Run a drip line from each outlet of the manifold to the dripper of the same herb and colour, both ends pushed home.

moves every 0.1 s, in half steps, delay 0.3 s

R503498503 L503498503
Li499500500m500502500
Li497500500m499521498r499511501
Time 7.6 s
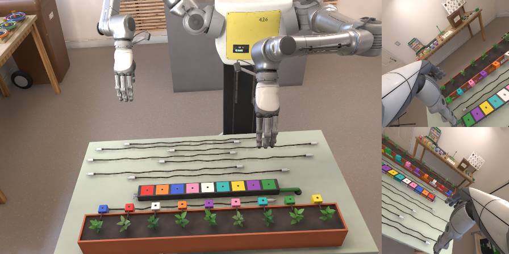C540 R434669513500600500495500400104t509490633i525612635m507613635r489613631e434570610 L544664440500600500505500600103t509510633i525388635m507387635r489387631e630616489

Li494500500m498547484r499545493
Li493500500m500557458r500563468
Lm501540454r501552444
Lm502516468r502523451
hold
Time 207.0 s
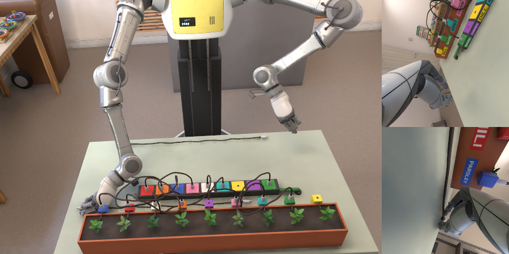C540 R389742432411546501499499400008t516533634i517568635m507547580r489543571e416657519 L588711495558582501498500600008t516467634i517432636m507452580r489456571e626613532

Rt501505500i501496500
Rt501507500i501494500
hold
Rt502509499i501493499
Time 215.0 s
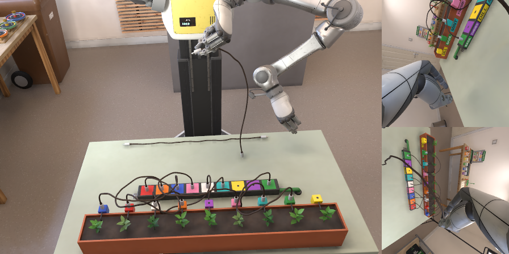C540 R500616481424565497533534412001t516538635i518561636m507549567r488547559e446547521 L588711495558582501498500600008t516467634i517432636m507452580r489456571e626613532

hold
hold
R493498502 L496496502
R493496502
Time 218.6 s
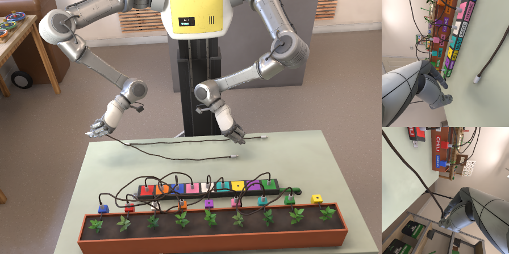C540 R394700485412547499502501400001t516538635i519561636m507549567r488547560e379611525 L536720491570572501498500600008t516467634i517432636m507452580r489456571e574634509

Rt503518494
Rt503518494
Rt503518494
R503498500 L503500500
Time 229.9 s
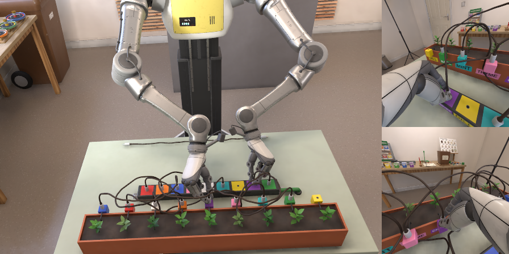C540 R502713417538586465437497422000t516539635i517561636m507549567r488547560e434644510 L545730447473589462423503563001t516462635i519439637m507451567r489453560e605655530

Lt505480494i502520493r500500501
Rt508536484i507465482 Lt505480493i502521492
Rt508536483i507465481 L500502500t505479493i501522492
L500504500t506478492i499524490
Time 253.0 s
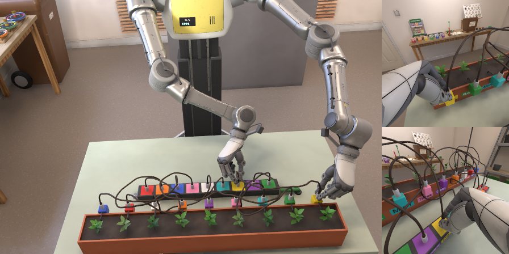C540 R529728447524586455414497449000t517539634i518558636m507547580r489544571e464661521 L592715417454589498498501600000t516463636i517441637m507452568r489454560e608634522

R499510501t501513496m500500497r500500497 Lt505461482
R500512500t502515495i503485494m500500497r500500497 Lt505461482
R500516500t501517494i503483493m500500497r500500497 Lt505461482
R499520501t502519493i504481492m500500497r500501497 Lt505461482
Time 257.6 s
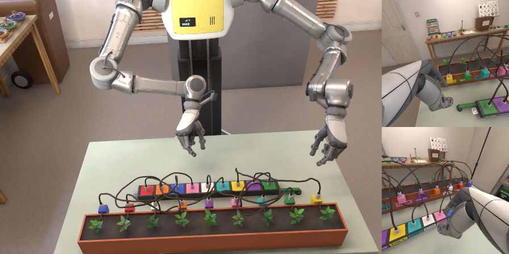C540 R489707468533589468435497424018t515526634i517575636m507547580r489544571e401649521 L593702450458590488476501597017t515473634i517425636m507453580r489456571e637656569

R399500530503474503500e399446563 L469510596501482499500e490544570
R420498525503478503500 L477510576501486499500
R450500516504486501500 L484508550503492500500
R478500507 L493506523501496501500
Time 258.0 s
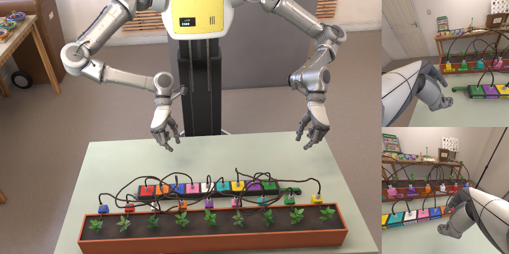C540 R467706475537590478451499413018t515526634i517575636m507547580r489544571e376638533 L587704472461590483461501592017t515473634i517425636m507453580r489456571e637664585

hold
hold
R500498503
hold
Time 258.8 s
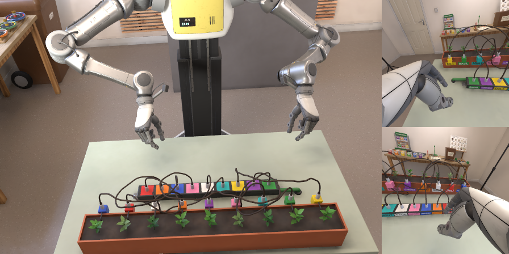C540 R458706478538591483459500409018t515526634i517575636m507547580r489544571e370634538 L584705480462591481456500590017t515473634i517425636m507453580r489456571e637667590

hold
hold
hold
hold
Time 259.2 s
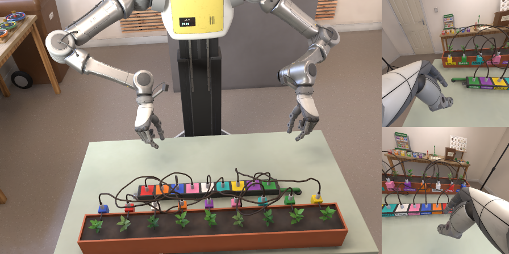C540 R458706478538591483459500409018t515526634i517575636m507547580r489544571e370634538 L585705480462591481456500590017t515473634i517425636m507453580r489456571e637667590

hold
hold
hold
hold
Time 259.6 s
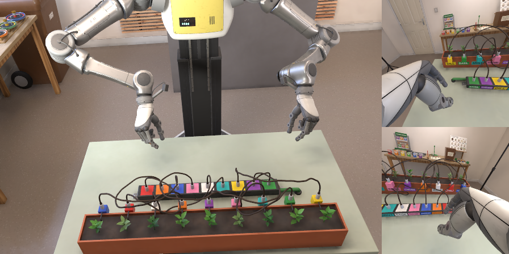C540 R458706478538591483459500409018t515526634i517575636m507547580r489544571e370634538 L584705480462591481456500590017t515473634i517425636m507453580r489456571e637667590

hold
hold
hold
hold
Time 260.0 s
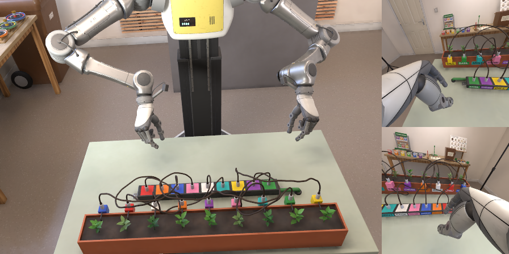C540 R458706478538591483459500409018t515526634i517575636m507547580r489544571e370634538 L584705480462591481456500590017t515473634i517425636m507453580r489456571e637667590

done
